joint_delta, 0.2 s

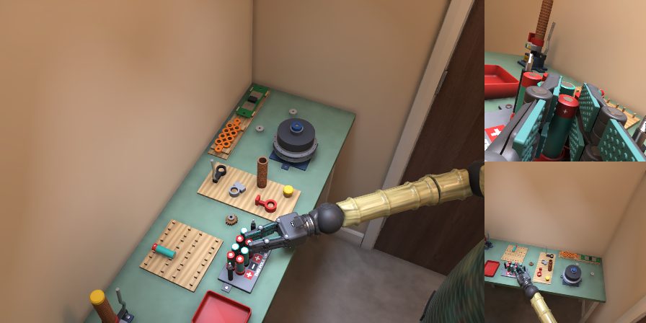R joints 14 50 133 118 -12 -5 55, 636 -59 73, 58 82 0, 82 -58 0, 20. Torso joints 730. Base. Camera 274 501 1195, 37 -53 -76, -82 -57 0

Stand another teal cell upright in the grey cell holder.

R501502500503502502501515 B500500500
